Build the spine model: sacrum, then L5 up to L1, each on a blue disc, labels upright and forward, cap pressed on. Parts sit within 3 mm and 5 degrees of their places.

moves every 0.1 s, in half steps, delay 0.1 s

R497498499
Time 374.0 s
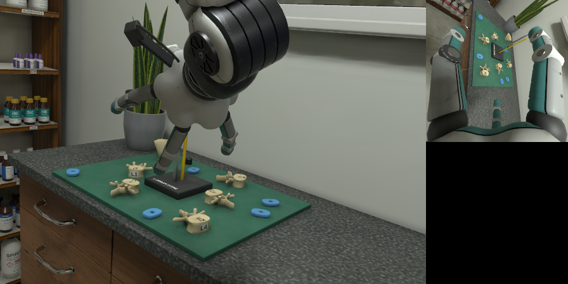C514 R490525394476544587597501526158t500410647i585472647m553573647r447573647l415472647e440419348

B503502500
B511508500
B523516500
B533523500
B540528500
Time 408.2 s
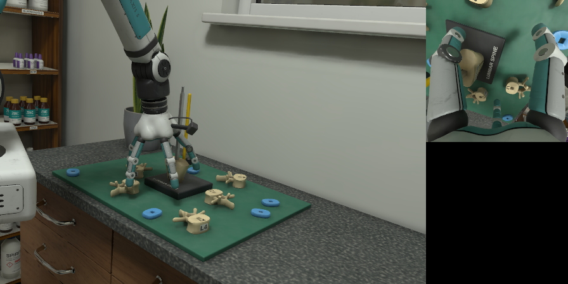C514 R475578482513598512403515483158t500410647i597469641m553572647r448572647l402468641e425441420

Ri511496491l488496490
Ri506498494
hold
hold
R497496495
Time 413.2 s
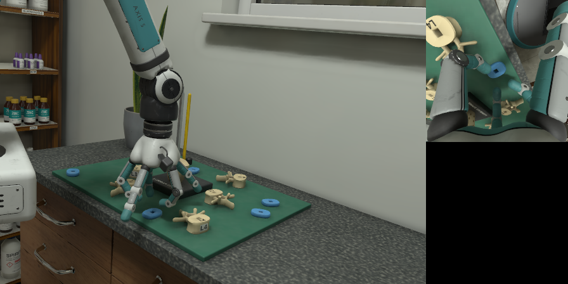C514 R476586449500600500418500558044t500470633i612464630m517524632r482524633l387464629e430440413

hold
R498502496
hold
hold
R500504500500502500500
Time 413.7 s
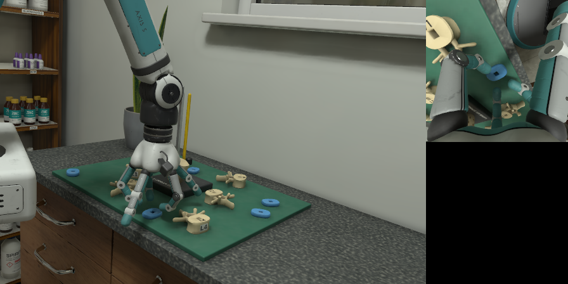C514 R476588449500600500418500558044t500470633i612464630m517524632r482524633l387464629e431441414

R500512500500504500500
R500520500
R500522500502502499500
R499520498
R499514498
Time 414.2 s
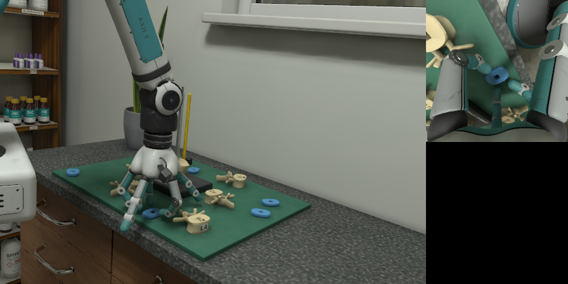C514 R476592449500600500420500559044t500470633i612464630m517524632r482524633l387464629e434443416

R499508498
R499504498
hold
hold
R498498496
R498494496m500500501
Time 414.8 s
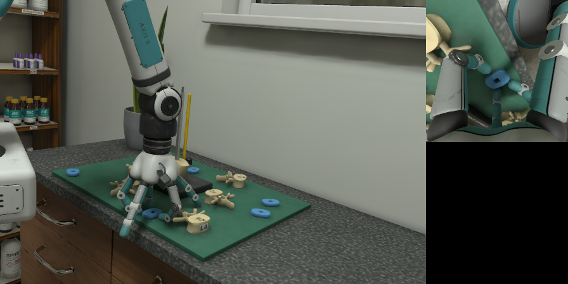C514 R476594450500600500420500560044t500470632i612464630m517524632r482524632l387464629e436444417

Rt500499500
hold
Rt500503500m499498500r501498500
Rt500503500m497496500r503496500
Rt500503500m497495500r503496500
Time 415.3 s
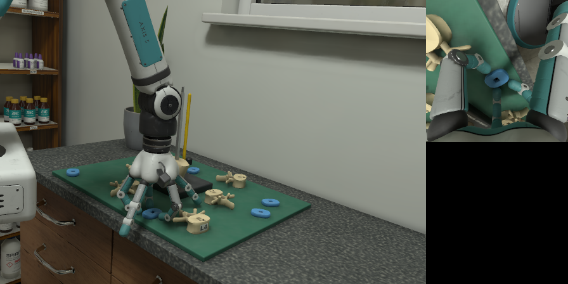C514 R476594449500600500420500560044t500470633i612464630m517524633r482524633l387464629e435443417

Rt500505500m497495500r503496500
Rt500505500m497495500r503496500
Rt500505500m496495500r503496500
Rt500500499m499499498r501499499l500500501
Rt500502497i498500501m498497496r502497497l503501503
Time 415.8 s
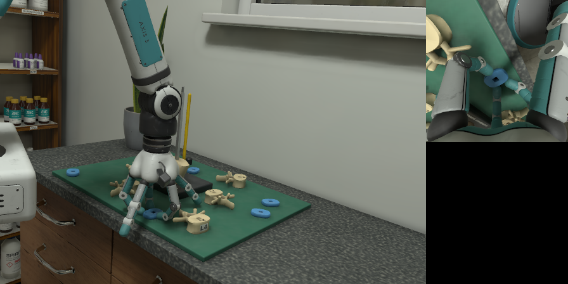C514 R476594449500600500420500560032t500476634i612464630m514518634r486520634l387464629e435443417

Rt500503497i495501504l506502505
Rt500504498i494502505m498497498l506502505
Ri496501503l506502505
Ri498501501l506502505
Rr502497498l506502505
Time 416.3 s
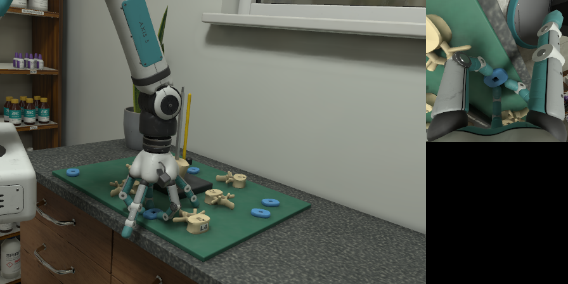C514 R476594449500600500420500560032t500475632i603467638m514518632r486519633l393466634e435443417

Ri502500499l506502504
Rt500504498i503499498l506502504
Rl506502504
R499502498l507502504
hold
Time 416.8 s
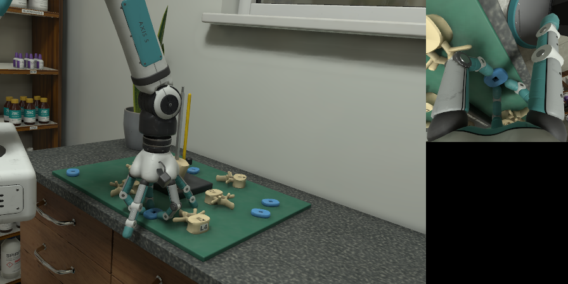C514 R476594449501600501420500560032t500475632i601467639m514518633r486519633l397467637e435443417

hold
hold
R498498496
R498494496
R502484499
R507472505r501496498l505502503
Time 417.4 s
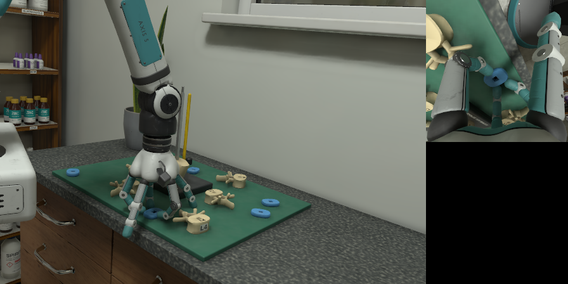C514 R476593450500600501420500560031t500475632i602467639m513518633r486519633l401468639e434443416

R522460516500502500500l504501503
R535452524498504501500
R552450538498506501500
R564454550500508500500
R573468557500508500500
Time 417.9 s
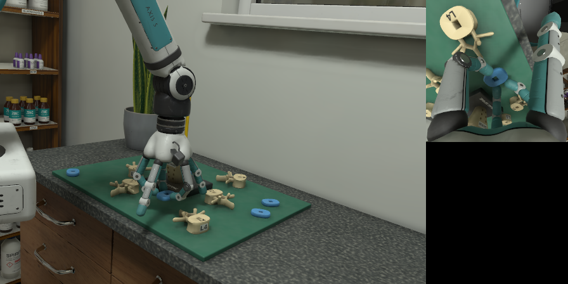C514 R484583456500600500421500562031t500475633i602467639m513518633r486519633l406469643e433442415

R578482559500508500500m499497499
R578498559502508499500
R571510553502506499500
R555518541502506499500
R540520529
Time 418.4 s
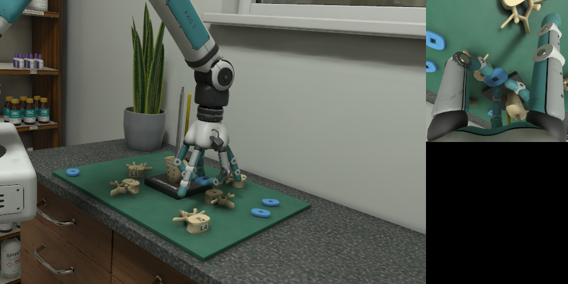C514 R506580473500600499426500568031t500475633i602467639m513518633r486519633l406469643e446452426

R522518516502502499500
R510512506
R503504501
hold
Rm500496498
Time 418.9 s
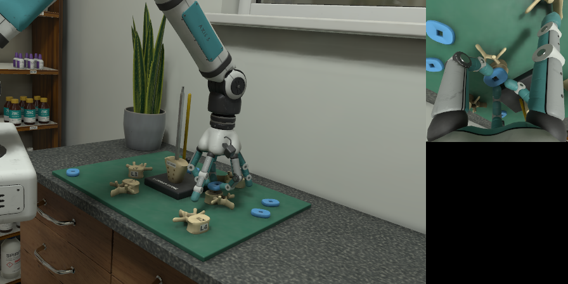C514 R510584477500600500427500569031t500475633i602467639m513518633r486519633l406469643e449455428

hold
hold
R496502497499502498500
R495504498
R496508500499502498500
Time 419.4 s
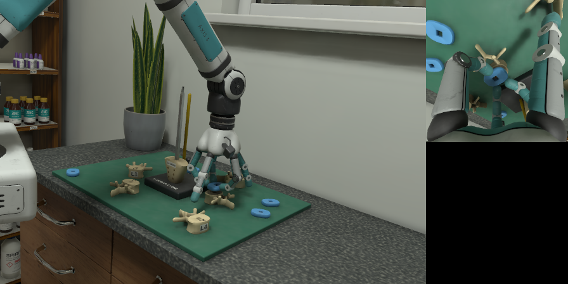C514 R510584477500600500428500569031t500475633i602467639m514518633r486519633l406469643e449455429

R497508499
R496508497
R498504496
hold
R499498498
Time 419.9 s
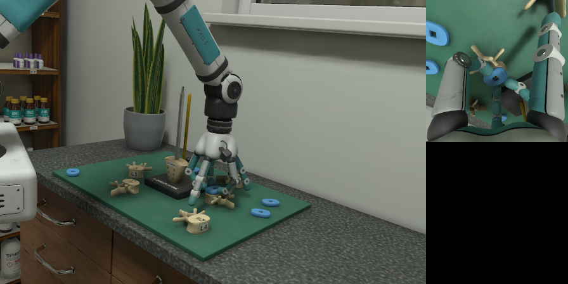C514 R509587477501600499428501570031t500475633i602467639m514518633r486519633l406469643e450456430

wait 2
Rt500503498m499498499r501497499
Rt500501500m500499500r500499500
Rt500499500m500501500r500501500
Rm501501500r499501500
Rt500499500
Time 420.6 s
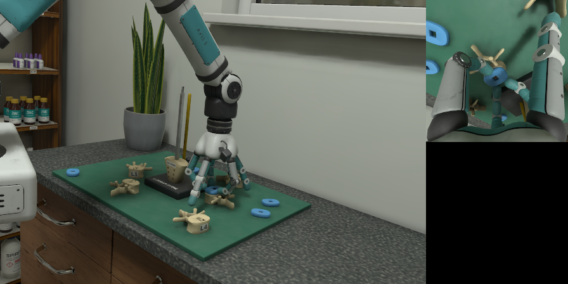C514 R509587477501600499428501570032t500475633i602467639m514518633r486519633l406469643e450456430

Rt500498500m501502500r499502500l499500499
Rt500495500i506498496m503505500r497504500l490497494
Rt500496500m503505500r497504500l487496491
Rl488496491
Ri504499497m501502500l492497493
Ri504499497l493498494
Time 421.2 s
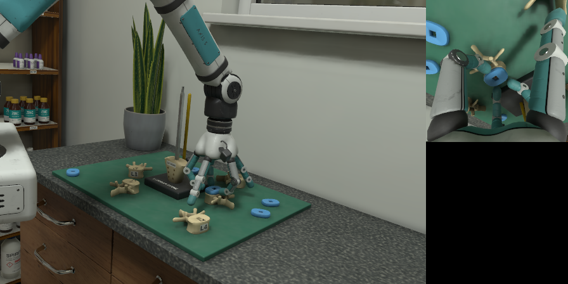C514 R509587477501600499428501570043t500470633i606466636m517523633r483524633l395466636e450456430

Ri504499496
Ri504499496
hold
Ri506498494
hold
R501494497
R501490497500502500500i504498496
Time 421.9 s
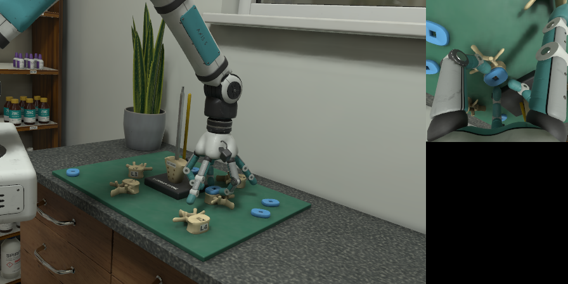C514 R509587477501600499428501570044t500470633i609465632m518524633r482524633l388464630e449456429

R506482495500506500500
R514478488500512500500
R527476482500526500500i504499497
R538478478500538500500
R550484474500548500500i501500498
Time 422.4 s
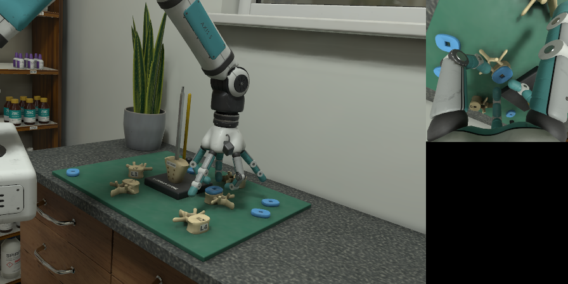C514 R514582475501600499440501580044t500470633i612464630m518524633r482524633l388464630e450455428

R555492471503554501500
R558502468503558501500
R558508468500558500500i500500501
R554514470500556500500i499500501
R550518474502550499500i500500501
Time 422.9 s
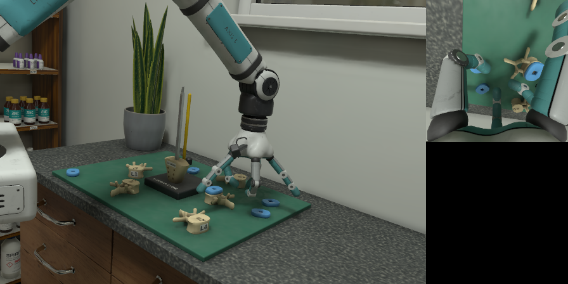C514 R529582468500600499487501599044t500470633i613463629m518524633r482524633l388464630e457459425

R540522477502540499500
R529522482500528500500
R517518489500516500500
R508512494
hold
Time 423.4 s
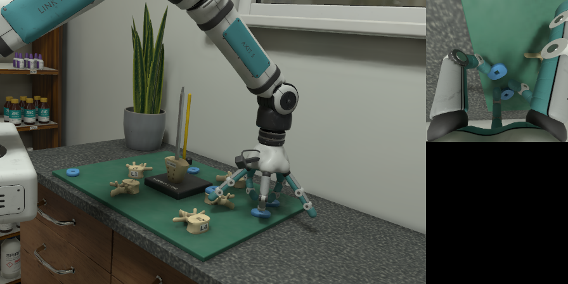C514 R538588463499600500516500599044t500470633i613463629m518524633r482524633l388464630e464465425

hold
hold
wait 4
R498504501500502500500
R498512501500504500500
R498520501
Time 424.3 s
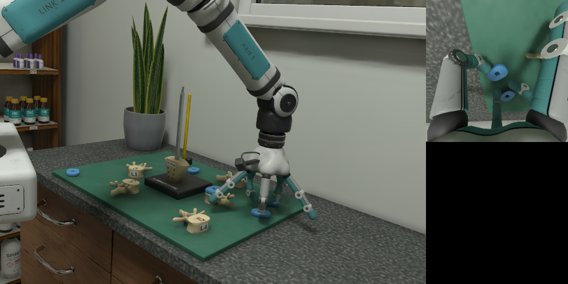C514 R538589464500600500517500599044t500470633i613463629m518524633r482524633l388464630e465466425

R500522500500502500500
R499518498
R499510498
hold
hold
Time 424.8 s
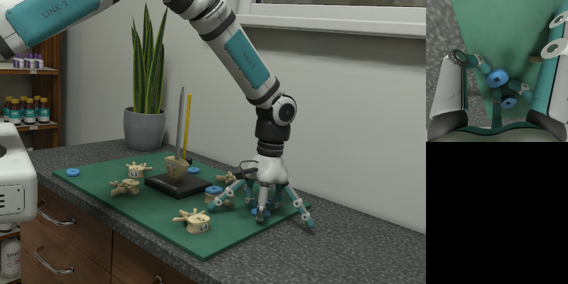C514 R538594464500600500518500598044t500470633i613463629m518524633r482524633l388464630e467468426

Rt500503500m498498500r501498500
Rt500506500m497496500r503496500
Rt500506500m497496500
Rt500505500m497496500r503496500
Rt500505500m497496500r503496500
Rt500500499m499499499r501499499
Rt500502497i498501502m498498497r502498497l502500502
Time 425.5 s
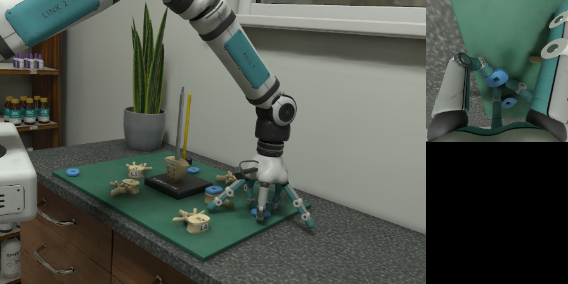C514 R538594464500600500518500598033t500477634i613463629m514520634r485520634l388464630e467468426

Rt500503497i495502505m498497497r502497497l506502505
Rt500504498i494502505
Ri494502505l506502505
Ri494502505l506502505
Ri494502505l506502504
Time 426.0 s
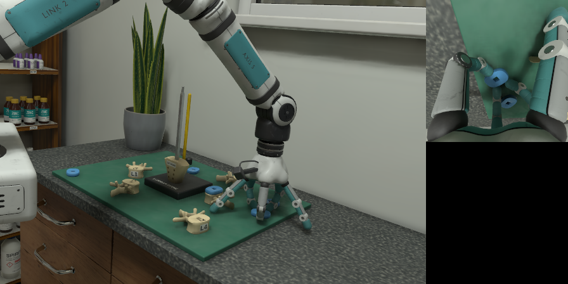C514 R538594464500600500518500598032t500476632i606466635m514519632r485520632l395466635e467468426

Rl506502504
Ri497501502l504501503
R499496498l505502503
R499492498
R498484496501502497500l501500501
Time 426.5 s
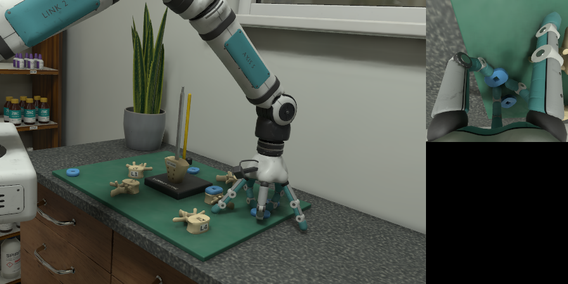C514 R537593464499600500518500598032t500476633i601468640m514519632r485520632l404469642e466468426

R494474492501506497500l502500501
R485466488500516500500l501500500
R480462483500528500500l499500499
R476464481500542500500l500500499
R472468476500552500500l502501501
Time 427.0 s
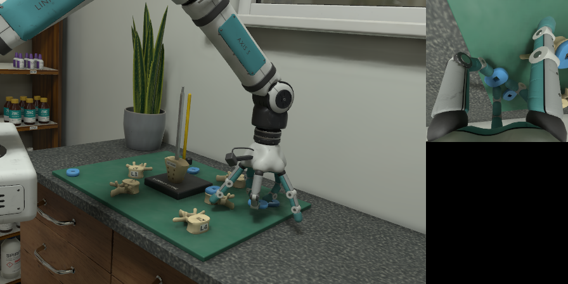C514 R534586461500600500533500594032t500476633i598468641m514519632r485520632l404469642e462463424

R469474475500556500500
R469476475500558500500
R469480475500560500500
R466484475501560502500
R466486475501560502500
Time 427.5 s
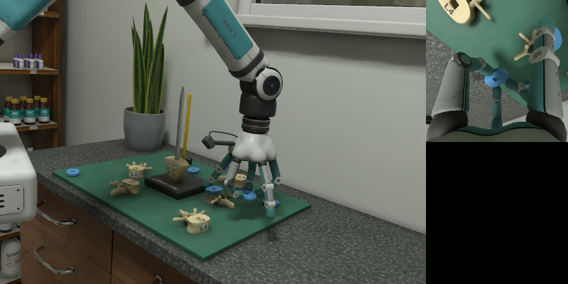C514 R526580455501600500578500563032t500476633i598468641m514519632r485520632l407470643e455455419

R468488474500560500500
R466492475500560500500
R466494475500560500500
R466496475498560501500
R468498474501560502500
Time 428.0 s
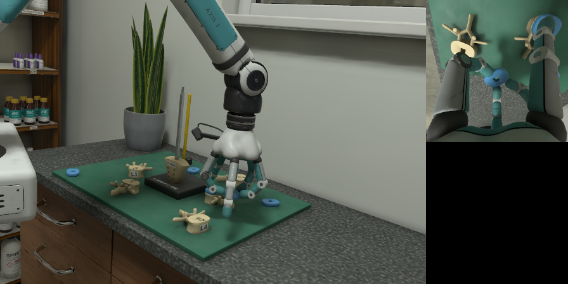C514 R517578449500600500599500511032t500476633i598468641m514519632r485520632l407470643e448449415

R468500474501562502500
R468502474500562500500
R466504475500560500500
R466506475500558500500
R469510475500556500500
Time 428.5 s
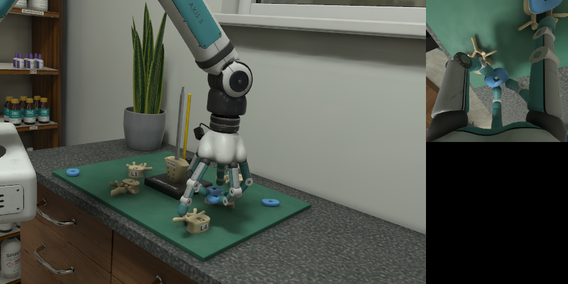C514 R509579442500600500589500455032t500476633i598468641m514519632r485520632l407470643e443445411

R472512476500552500500
R476516481500540500500m499497499r501496499
R481516485500528500500
R487514489500516500500
R494510492
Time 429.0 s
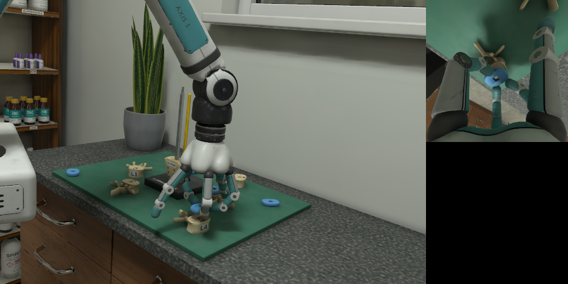C514 R502583437500600500566500425032t500476633i598468641m514519633r485519633l407470643e441444409

R495506496
hold
hold
hold
R500502500500502500500
R501508502
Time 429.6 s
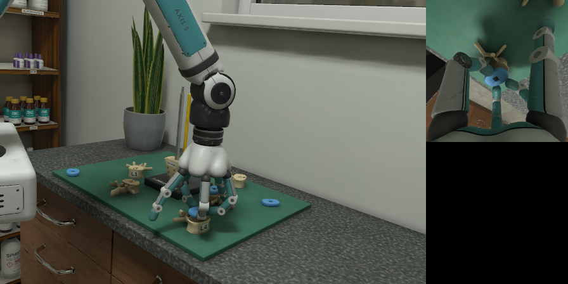C514 R502584437500600500565500424032t500476633i598468641m514519633r485519633l407470643e441444410

R500510500500502500500
R499508498
R499504498
hold
hold
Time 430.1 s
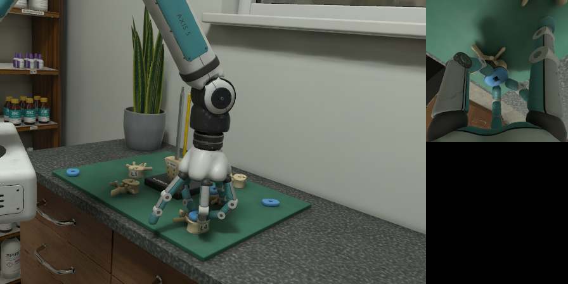C514 R502586437500600500564500423032t500476633i598468641m514519633r485519633l407470643e443445411

Rt500503498i503499498m500498499r501497498
Rt500501499i501500499m500499499r500499499
Rt500499500i501500500m500501500r500501500
Rr499501500
Rt500499500m501501500
Rt500496500i507497495m503503500r498503500l491497495
Rt500495500i510496492m503504500r498504500l487496492
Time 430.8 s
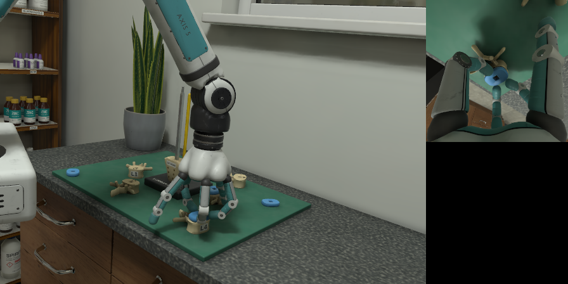C514 R502586438500600500564500423034t500475633i598469641m514520633r485520633l407470643e443445411

Rl487496491
Rl491497493
Rt500499500i504499497l493497493
Rl495498495
hold
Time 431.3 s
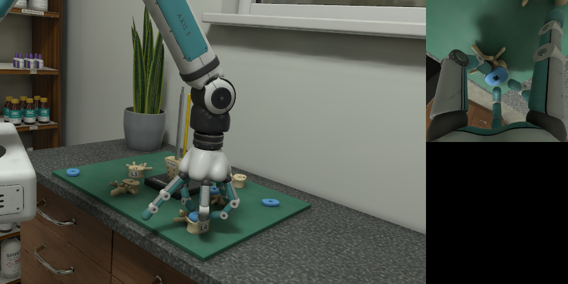C514 R502586438500600500564500423043t500470633i605466636m517524633r483524633l391465633e443445411

Ri504499496
Ri504499496l499500499
hold
Ri505498495
R499496498
R500490500
R506478503i502499498
R513468511501504497500i502499498
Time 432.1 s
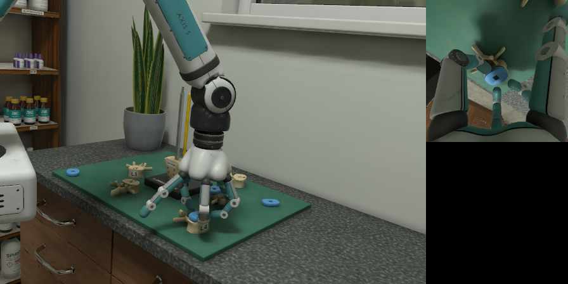C514 R502586438500600500564500423043t500470633i609465633m517524633r483524633l388464629e443445410

R527462526503508494500
R541458540506510490500i504499496
R554460551509512486500
R560466559511516483500
R565476563511516483500
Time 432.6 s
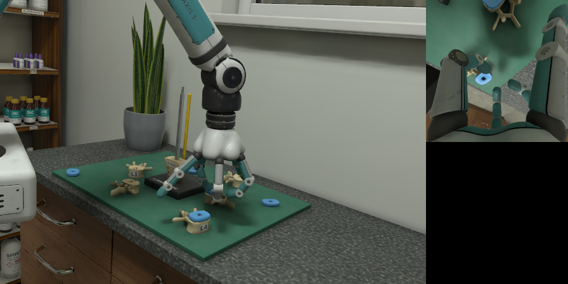C514 R511576447507600503558499419043t500470633i609465633m517524633r483524633l388464629e440444411

R566484565511516487500
R568492566508518494500
R571498567506518499500
R570510565503518505500
R566522562499520512500
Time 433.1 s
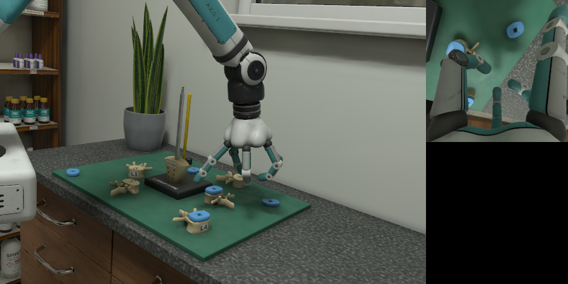C514 R530572466517598509544501410043t500470633i608465633m517524633r483524633l388464629e449450419

R559536557495520516500
R549546547492520520500
R535548532493516517500
R521544518494512510500
R509530509496506505500
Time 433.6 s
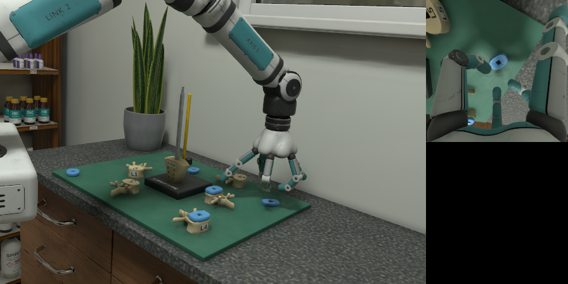C514 R545583480502600502527501404043t500470633i608465633m517524633r483524633l388464629e467472431

R503518501
R501506497502500499500
hold
hold
R499498498
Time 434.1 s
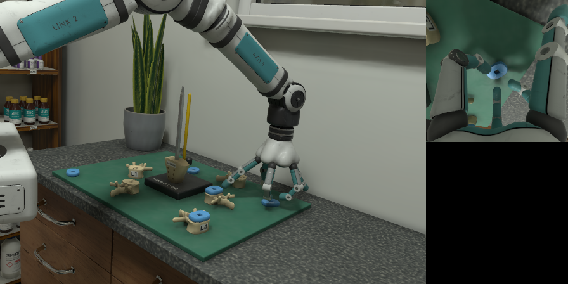C514 R546588481500600500524500403043t500470633i608465633m517524633r483524633l388464629e469477433

R499500498
R499504498
R500512500500498500500
R500520500
R497522499500498500500
R497518499
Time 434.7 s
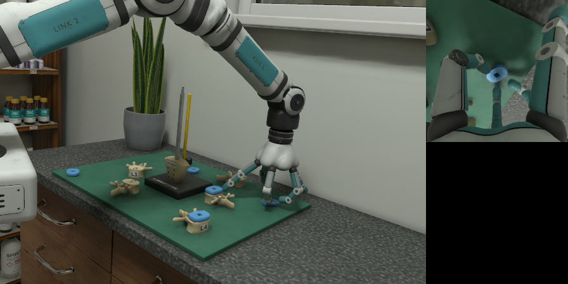C514 R546591482500600500525500403043t500470633i608465633m517524633r483524633l388464629e470479434

R499510498
hold
hold
Rt500503500m499498500r501498500
Rt500506500m497496500r503495500
Rt500506500m497496500
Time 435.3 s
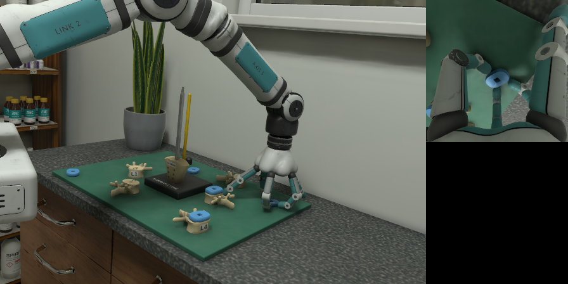C514 R546594482500600500525500403042t500471633i608465633m517523633r483524633l388464629e471480435

Rt500505500m497496500r504496500
Rt500502500m497496500r504495500
Rt500501499m499499499r502498499l500500501
Rt500503497i501500499m498497497r502497497l503501503
Ri498501502m498498497l506502505
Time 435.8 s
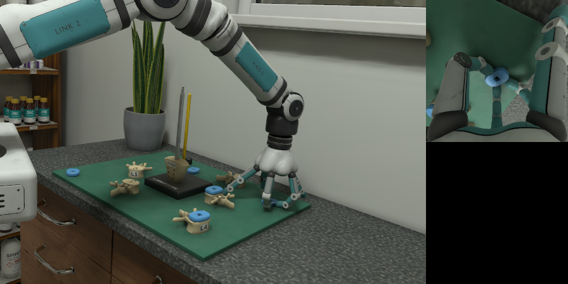C514 R546594482500600500525500403032t500475633i608465633m514520633r486519634l387463629e471480435

Rt500505497i497501503m498497498r502497497l506502505
Rt500504498i497501502l506502505
Ri497501502l506502505
Ri497501502r502496498l506502504
Ri495502504l506502504
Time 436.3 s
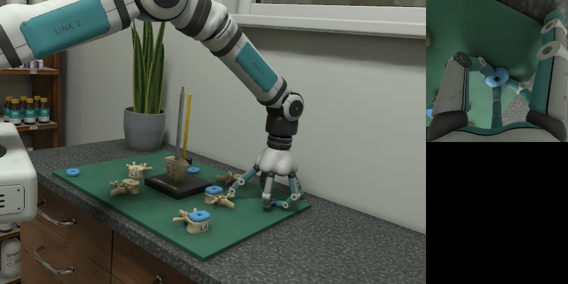C514 R546594482500600500525500403032t500476632i604466637m514520633r486519633l396466636e471480435

Ri494502504l506502504
R498498496i496501503l506502504
R498494496i498501501l506502504
R497482499500496500500i497501502l507502504
R496470505500492500500
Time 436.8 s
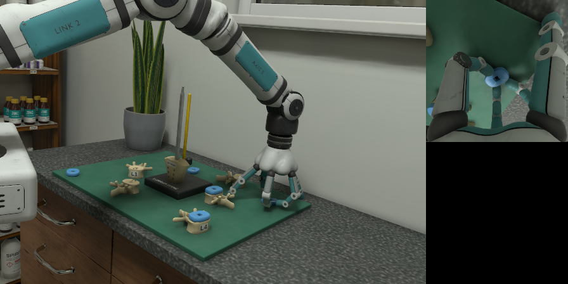C514 R546593482500600500525500403032t500476632i601467639m514520633r486519633l400468639e471480434

R488454515500484500500i497501502l505502503
R482446525500472500500
R477444537500458500500
R471448544500448500500
R469458548500442500500
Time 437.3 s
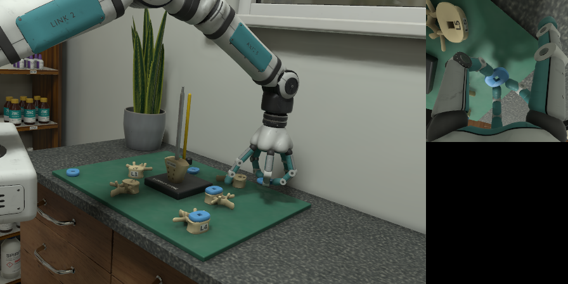C514 R542581489500600500550500413032t500476632i598468641m514520633r486519633l406470643e466475435

R467468549500440500500
R468484551501440502500
R468496551501440502500
R470514547500442500500
R470524543500448500500
